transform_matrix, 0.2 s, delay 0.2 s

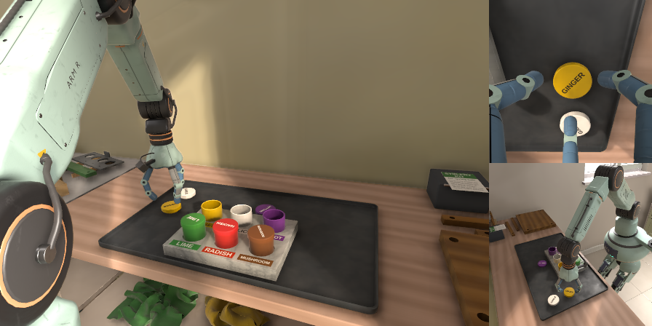R 500 208 898, 0 0 -100, 49 87 0, 70, tips 0 -43 147, 37 22 147, -37 21 147. Base. Camera -128 -295 1267, 86 37 -35, 38 -92 -5
matrix: -0.869 0.494 0.002 0.500 0.494 0.869 -0.005 0.208 -0.004 -0.003 -1.000 0.898; gripper: 0.070; thumb: 0.000 -0.043 0.147; index: 0.037 0.022 0.147; middle: -0.037 0.021 0.147
base: 0.000 0.000 0.000

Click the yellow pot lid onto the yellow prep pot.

matrix: -0.870 0.494 0.007 0.501 0.494 0.870 0.002 0.211 -0.005 0.005 -1.000 0.891; thumb: 0.000 -0.043 0.146
